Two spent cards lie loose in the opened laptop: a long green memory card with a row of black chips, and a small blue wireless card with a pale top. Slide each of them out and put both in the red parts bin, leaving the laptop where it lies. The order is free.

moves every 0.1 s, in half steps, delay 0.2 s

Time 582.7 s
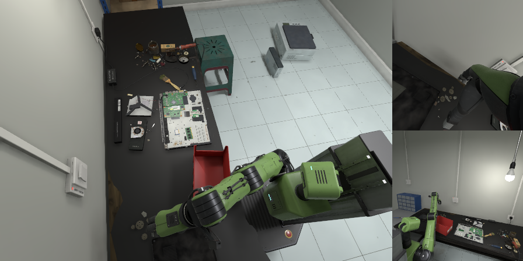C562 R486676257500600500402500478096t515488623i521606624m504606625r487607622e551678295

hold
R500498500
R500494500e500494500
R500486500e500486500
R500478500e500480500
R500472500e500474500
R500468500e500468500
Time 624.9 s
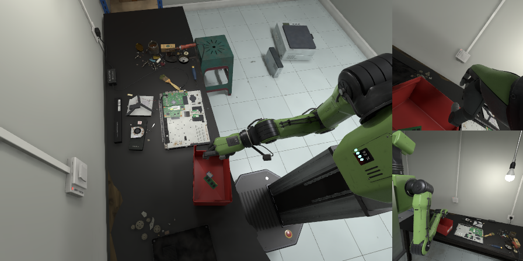C562 R521683316459591490411458483031t516515607i516578608m506543574r490540566e629668351

hold
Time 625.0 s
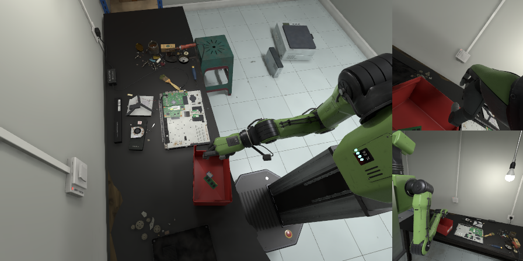C562 R521683316459591490411458483031t516515607i516578608m506543574r490540566e629668351

done
